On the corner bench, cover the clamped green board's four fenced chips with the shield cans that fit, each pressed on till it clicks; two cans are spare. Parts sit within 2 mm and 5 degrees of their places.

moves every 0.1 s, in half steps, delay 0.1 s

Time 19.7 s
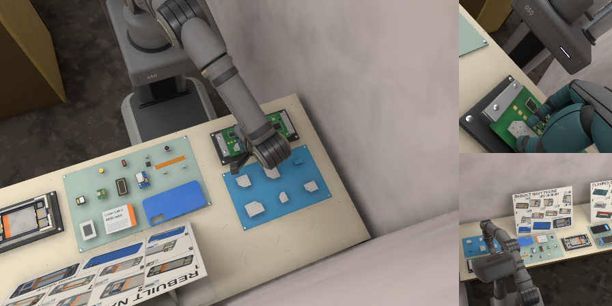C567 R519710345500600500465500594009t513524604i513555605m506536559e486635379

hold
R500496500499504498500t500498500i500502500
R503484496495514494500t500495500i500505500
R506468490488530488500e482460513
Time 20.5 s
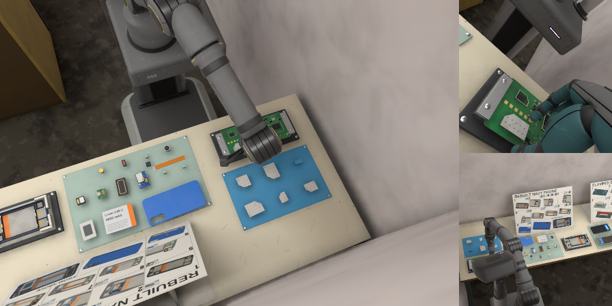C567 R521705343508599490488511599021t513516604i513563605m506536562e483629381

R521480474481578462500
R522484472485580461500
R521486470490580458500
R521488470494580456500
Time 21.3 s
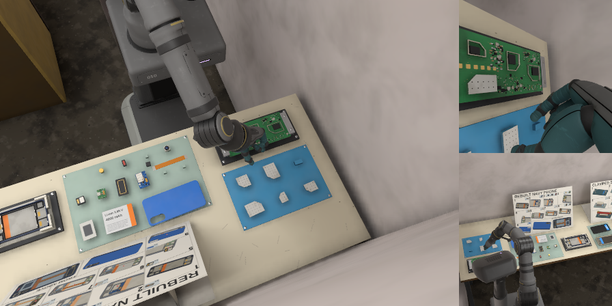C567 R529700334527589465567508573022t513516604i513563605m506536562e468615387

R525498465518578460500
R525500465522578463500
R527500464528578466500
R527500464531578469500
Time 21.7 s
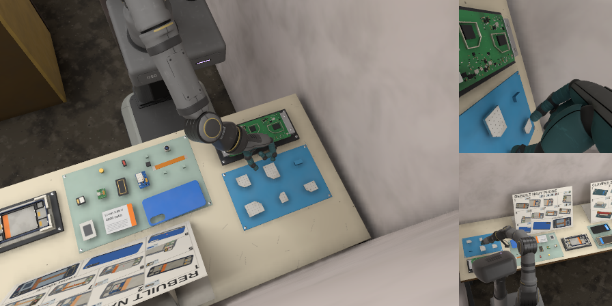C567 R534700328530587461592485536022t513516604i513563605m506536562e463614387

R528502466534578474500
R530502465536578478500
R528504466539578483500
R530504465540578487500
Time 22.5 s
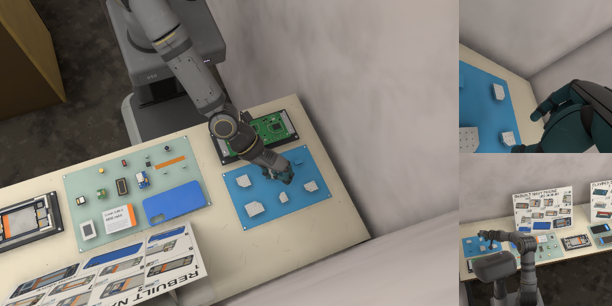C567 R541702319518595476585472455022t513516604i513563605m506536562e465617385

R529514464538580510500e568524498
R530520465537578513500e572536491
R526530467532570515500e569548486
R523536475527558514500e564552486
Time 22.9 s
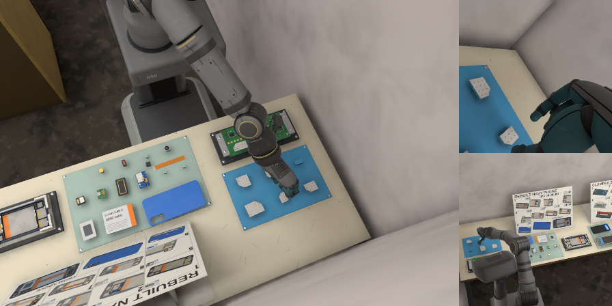C567 R545705314507599491560489421022t513516604i513563605m506536562e473620384

R516530483517538512500
hold
R503508496
hold
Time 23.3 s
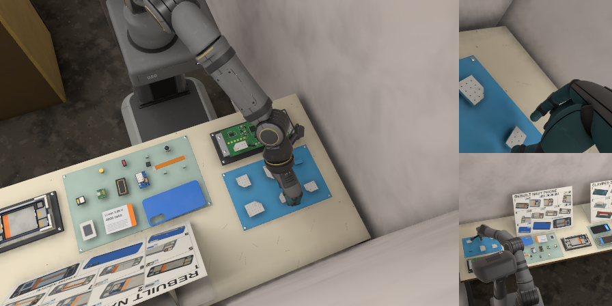C567 R547709311501600500543500410022t513516604i513563605m506536562e481627382

hold
hold
R500512500
R500524500498502501500
R500532500
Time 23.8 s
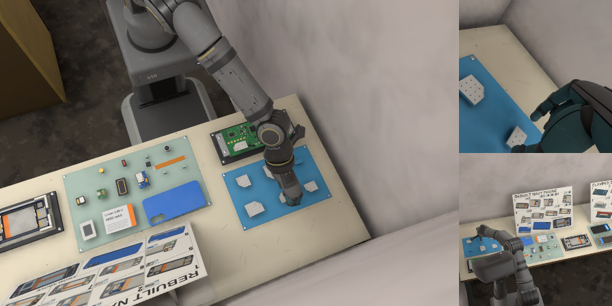C567 R547709311500600500542500409022t513516604i513563605m506536562e482627382

R500532500
R500526500
R498520501
hold
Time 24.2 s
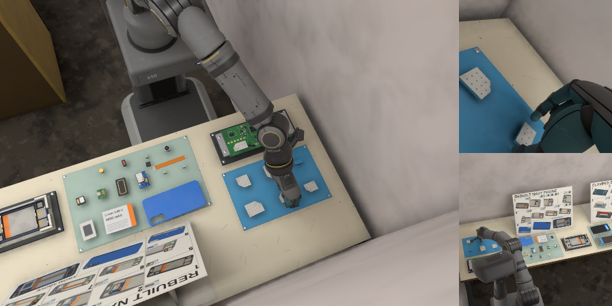C567 R547714312500600500542500409022t513516604i513563605m506536562e484629381

R497504499
hold
Rt500503500i500498500
Rt500506500i500496500
hold
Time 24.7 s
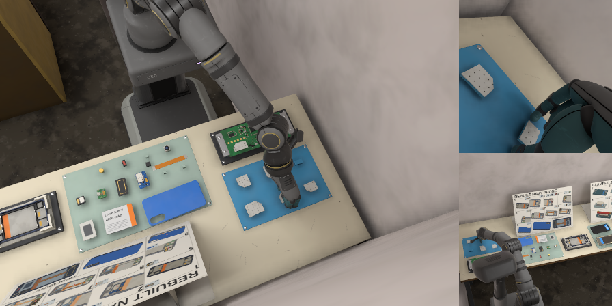C567 R547715312500600500542500409021t513516604i513563605m506536562e484630381

Ri500496500
Rt500505500i500496500
Rt500505500i500496500
Rt500505500i500496500
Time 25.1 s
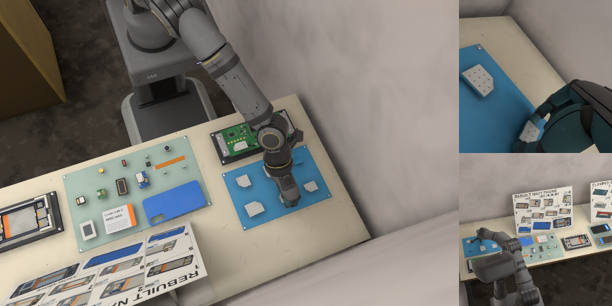C567 R547715312500600500542500409015t513520605i513558605m506536562e484630381

Rt500506500i500496500
Rt500504499i500498500
Rt501508498i501494499m500500498
Ri501494498m500500497
R499500498t500509498i501492498
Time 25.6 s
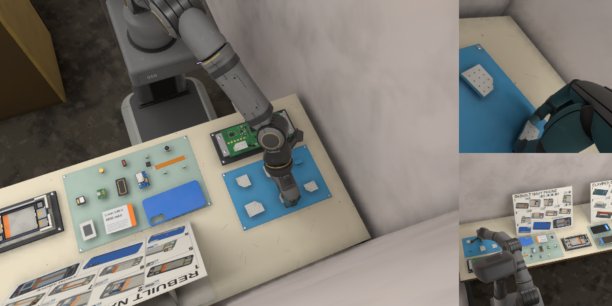C567 R547715312500600500542500409012t513522605i513556605m506536561e484630381

R500494500m500500497
R500486500m500500497
R499476498
R497470499m500500497
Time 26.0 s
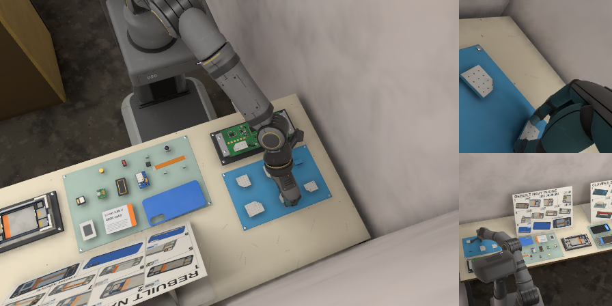C567 R547715312500600500542500409011t512522605i513556605m506536557e484630381

R497468499
R498476501
hold
Rm500501499
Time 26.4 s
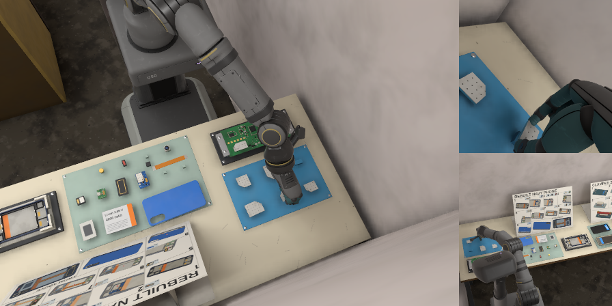C567 R547710312500600500542500409011t512522605i513556605m506536555e483628382

hold
hold
R495484503496508496500
R491472509492518493500
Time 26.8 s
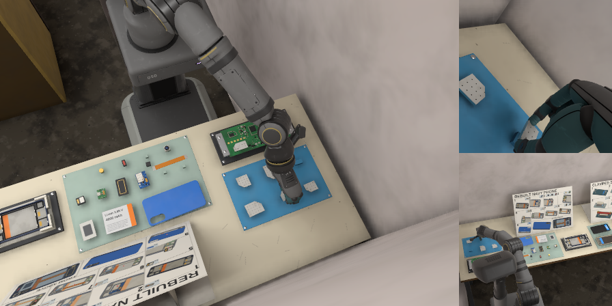C567 R547710312500600500542500409012t512522605i513556605m506537554e482627382

R486466516488530488500
R482468522486536485500
R480472523485540483500
R478476524484542481500e541464574
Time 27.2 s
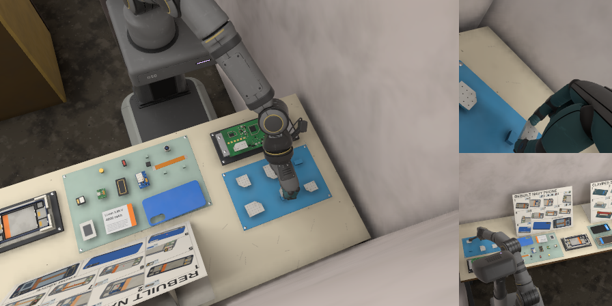C567 R545705314506600492526491404012t512522605i513556605m506537554e486620390

R477480525485544478500
R477482527484546477500
R474482528485550474500
R471482532485554469500
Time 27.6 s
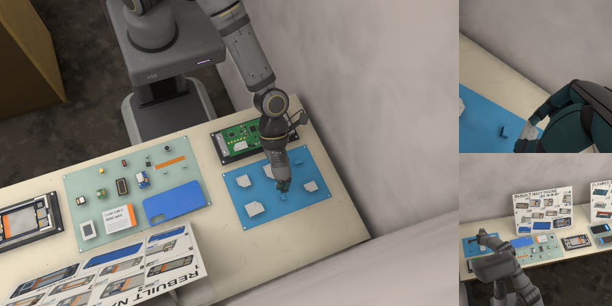C567 R543703317513598484506483402012t512522605i513556605m506537554e490617398

R466482539485560465500
R462484545485566461500
R456486551490570458500
R453488554494572456500
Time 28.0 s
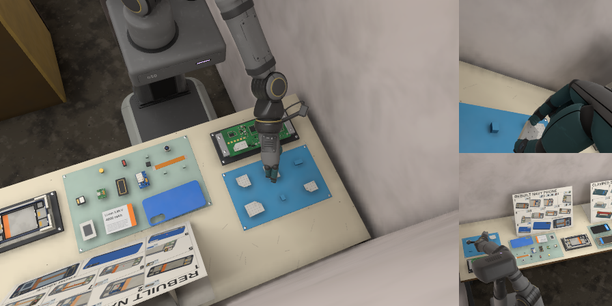C567 R538700323523593471473478406012t512522605i513556605m506537554e493614407

R448490561502574459500
R443492566510576462500
R440494572523576471500
R437498576535574481500
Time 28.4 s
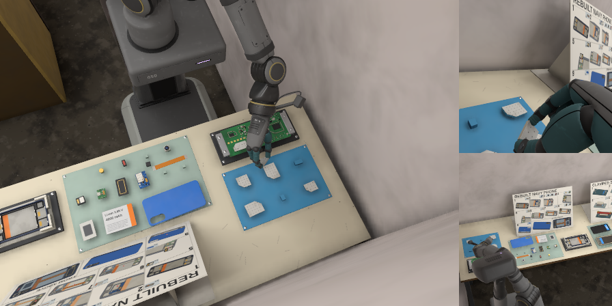C567 R531698331530587461437487424012t512522605i513556605m506537554e491610412

R436502578546568498500
R438508577554562511500
R442516577563552525500t502508498
R447526573565542533500
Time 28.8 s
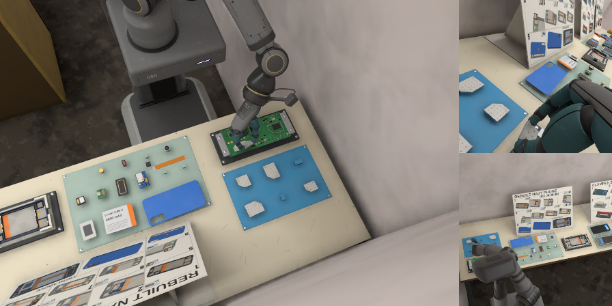C567 R522699343520593471414502449012t512522605i513556605m506537554e486607412

R458538559558528532500
R470544544544518525500
R482536527528510515500
R491522513515504508500
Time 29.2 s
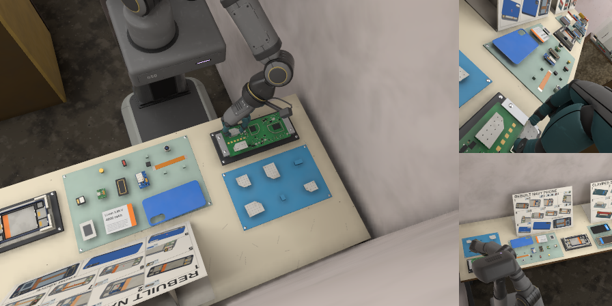C567 R515704352503600495407501464012t514522605i513556605m506537554e488610408

hold
hold
hold
hold
R499504498508498503500e510508497
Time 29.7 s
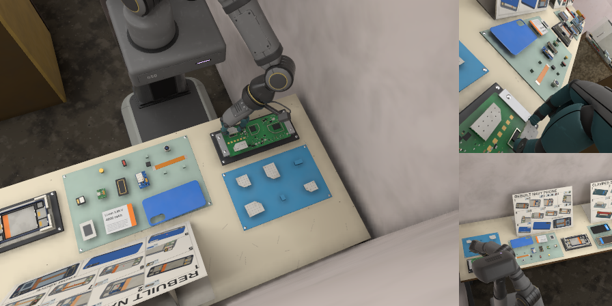C567 R514706354500600500406500465012t514522605i513556605m506537554e490612406

R501510497516496505500
R500516496521494507500
R500518496524494508500t499508498
R498518496
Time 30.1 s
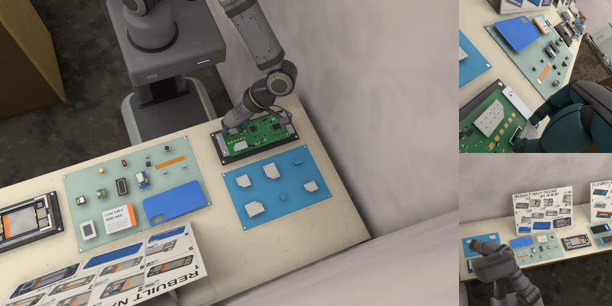C567 R514708353497600507407500463012t514522605i513556605m506537554e491614405

R499518498
R499514498505498502500
R500512500t501506499i501494499
Rt500502500i500498500
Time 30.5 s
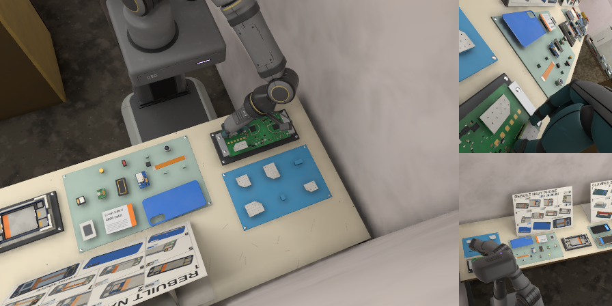C567 R514710353495599513408501462012t512522604i513556605m506537554e493616402

R500504500500500500500t500499500i500501500
Rt500499500i500501500
R497502499t500498500i500502500
Rt500498500i500503500
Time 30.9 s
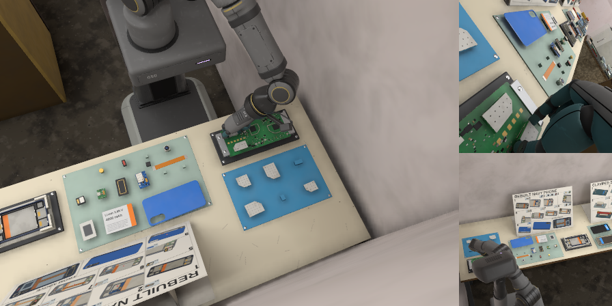C567 R514711354495599513408500462014t512520605i513557605m506537554e493617402

Rt500497500i500504500
Ri500505500
Rt501497500i500505500
hold
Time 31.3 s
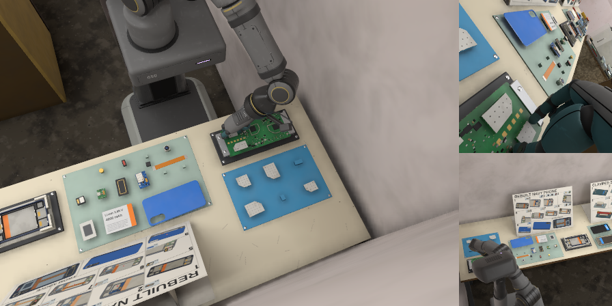C567 R514711353495599513408500462017t512519605i513559605m506537554e493617402

Rt501497499i500503500
hold
Rt501498500
Rt500504500i500499500m499499508
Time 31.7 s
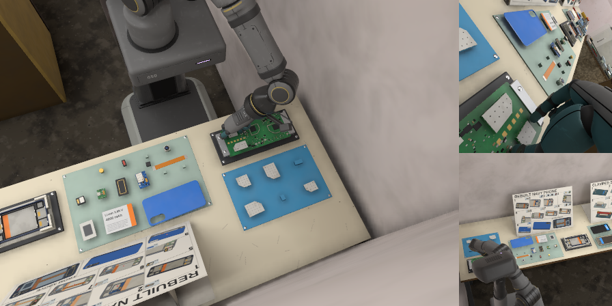C567 R514711354495599513408500462021t513516604i513562605m506537554e493617402

Rt500509499i500494499m499499506
Ri501494499m500500502
hold
Rm500500497
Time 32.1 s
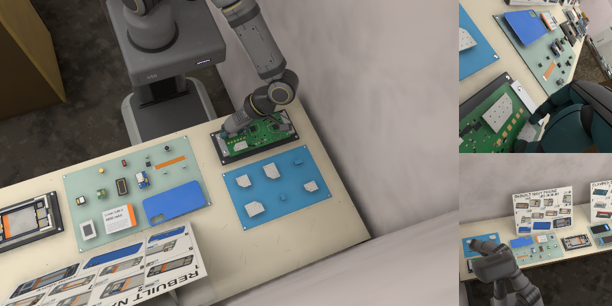C567 R514711354495599513408500462012t513522603i513557604m505536559e493617402

R498498501494502496500t500499501i500502501m500500498
R498496501486504494500t500498501m499500500
R498496501480506492500i499503501m500500502
R498496501478506491500t500498500i499501500m500500503
R498498501483504493500t500497500i499502500m500500505
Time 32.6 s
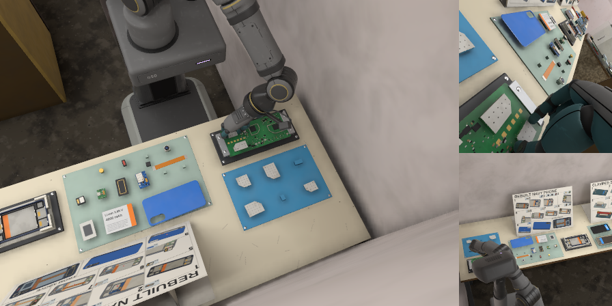C567 R514711354497600508407501463014t513521604i513559605m505537557e493616403

Ri500501500
Rm500500502
Rt500503500i500498500m500500501
Rt500505500i500496500
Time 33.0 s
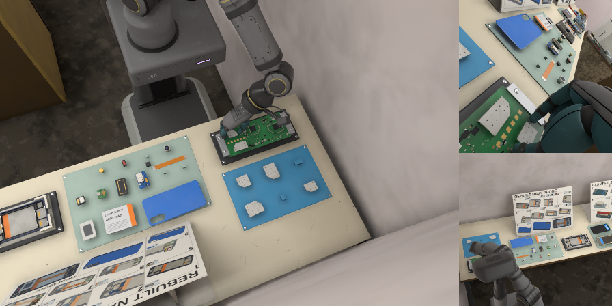C567 R514711353500600501406501465018t512518604i513561605m505536562e492614405

Ri500496500
Rt500504500i500496500
Rt500503500i500496500
Rt501505499i501494499
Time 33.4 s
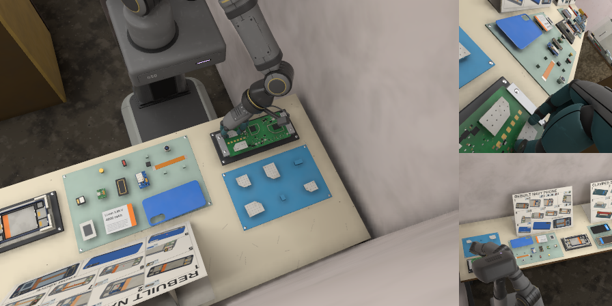C567 R514710354500600501406501465011t513523604i513557605m505536562e492614405

Rt501505499m500500498
R499506498t501507498i501493498
R499514498m500500498
R499520498m500500498
R500522500
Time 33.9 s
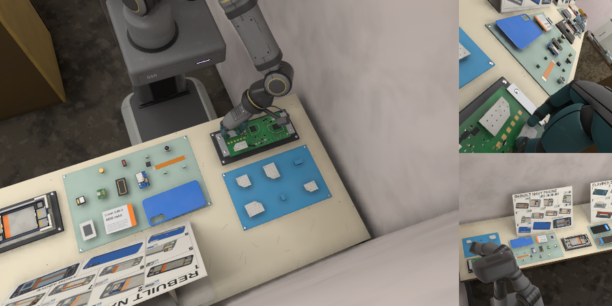C567 R514711353500600501406501465007t513525604i513554605m505536560e492614405

R500522500
R500520500
R500514500
R500506500
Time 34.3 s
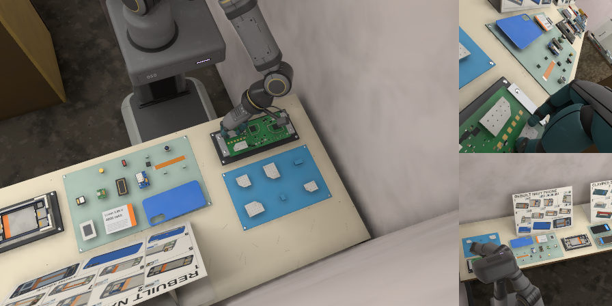C567 R514711353500600500406500465008t513525603i513554604m505536559e492614405

R500502500
R500498500
R500496500
R499496498
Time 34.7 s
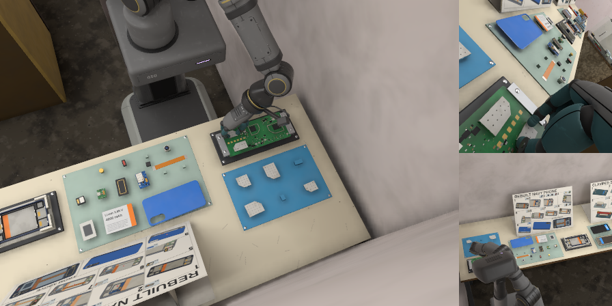C567 R514711353500600501406501465007t513526603i513554604m505536559e492614405

hold
R499498498t500505499i500495499m500501499
Ri501494499
Rt501507498i501493498m500501498
Rt501508498i501492498
Rt501509497i501491497
Rm500500499
Rt501505498i501495498m500500501
Rt500497500i500502500m500500502
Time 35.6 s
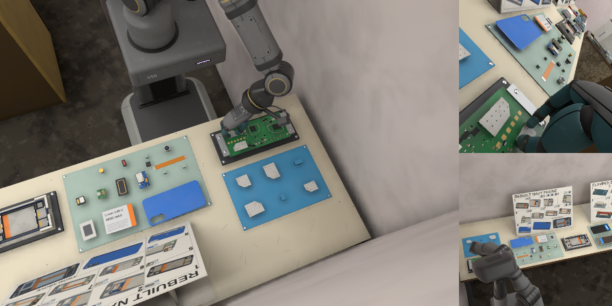C567 R514710353500600501406501465004t513528603i513552605m505537556e492614405

Rt500492501i500507501m500499506
Rt500490501i499509501
Rt500492501m500499503
Rt500496500i500503500m500500501
Rt500499500
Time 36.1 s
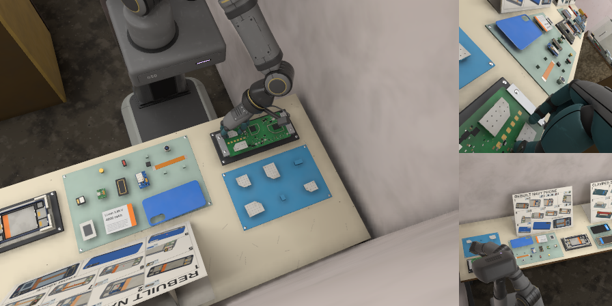C567 R514710353500600501406501465016t513519604i513560605m505536562e492614405

R499496498497500499500t500498500i500502500
R500482491493492495500t500493500i500507500
R502466481483480488500
R505456464469464482500
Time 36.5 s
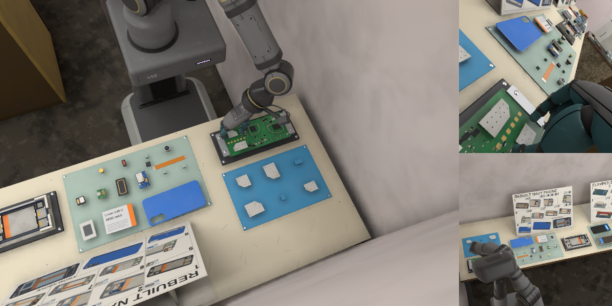C567 R515709352502600498408501462025t513514604i513565605m505536562e491612406

R509456451456450479500
R511464441447440479500
R514472437445436483500
R516482437447436488500
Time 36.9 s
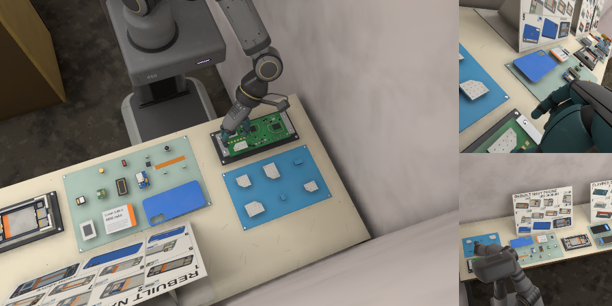C567 R516703345513597480419499442027t513512604i513567605m505536562e486608411

R518488437451436495500e508498521
R519492435458436505500
R520496432462436514500
R523498424471432523500
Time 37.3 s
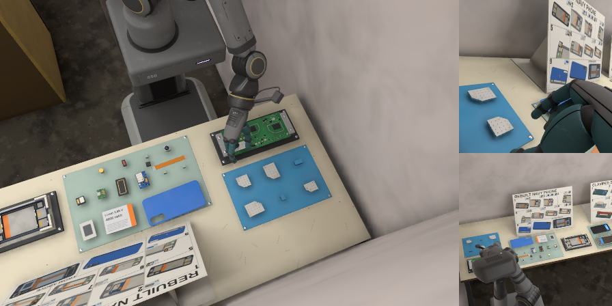C567 R519701335525589462441483421028t513512604i513567605m505536562e485606414

R524500417478428533500
R526504412491426540500
R525506410504424545500
R524510412517426548500
